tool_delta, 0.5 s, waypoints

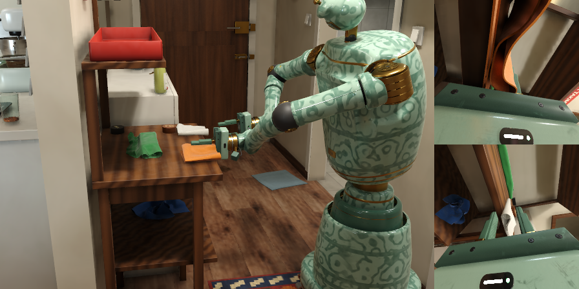R 19 520 1754, -97 10 -20, -10 -100 -1, 40. L -80 515 1550, -98 0 -18, 1 -100 -4, 3. Base. Camera 1324, 0 31 95, 100 0 0

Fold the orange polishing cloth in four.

R500500500 L505498503500500500497 B500500500
